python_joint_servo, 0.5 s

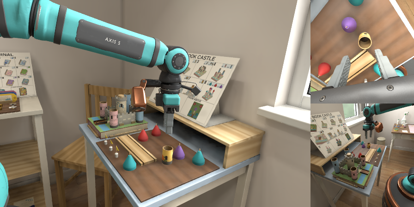R joints -7 -7 112 0 75 -161, 571 61 138, 0 0 -100, -21 -98 0, 49. Camera 334 -547 415, 28 91 -29, 96 -28 4
arm.servo_j([-0.119, -0.129, 1.950, 0.003, 1.315, -2.813])
arm.gripper.move(0.049)

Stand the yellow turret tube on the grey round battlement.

arm.servo_j([-0.103, -0.109, 2.028, 0.000, 1.213, -2.815])
